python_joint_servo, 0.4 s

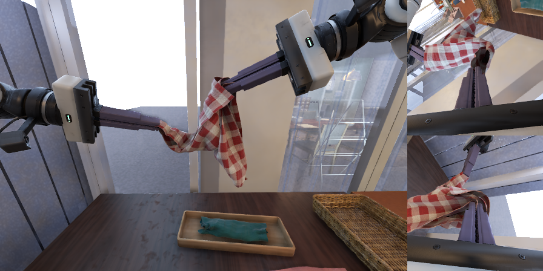R joints 107 43 -54 90 115 -69 108, 490 -54 585, 37 85 -38, 50 17 85, 2. L joints 77 56 -35 104 118 -62 46, 492 121 502, 36 -90 -25, 31 37 -88, 2. Torso joints 360. Base. Head 0 17. Camera 164 0 574, 95 0 -30, 0 -100 0
right.servo_j([1.868, 0.743, -0.946, 1.575, 2.007, -1.202, 1.889])
right.gripper.move(0.002)
left.servo_j([1.336, 0.974, -0.615, 1.807, 2.060, -1.084, 0.806])
left.gripper.move(0.002)
torso.move(0.360)
base.move(0.000, 0.000, 0.000)
head.move(-0.002, 0.302)

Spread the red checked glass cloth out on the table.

right.servo_j([2.009, 0.709, -1.033, 1.431, 2.070, -1.230, 2.457])
right.gripper.move(0.000)
left.servo_j([1.118, 0.985, -0.684, 1.961, 1.981, -0.818, 0.964])
left.gripper.move(0.005)
head.move(-0.002, 0.304)
